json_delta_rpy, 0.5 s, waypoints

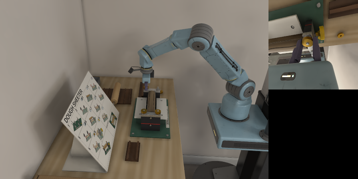R 562 -60 124, 0 0 -100, 3 -100 0, 29. Base. Camera 521 1126 783, 8 -86 -50, -100 -9 -1

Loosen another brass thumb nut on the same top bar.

{"arm": {"position": {"x": 11.5, "y": 8.3, "z": -0.9}, "rotation": {"roll": 0.2, "pitch": 0.0, "yaw": 64.4}, "grip": 0.26}, "base": {"forward": 0.0, "left": 0.1, "turn_left": 0.0}}
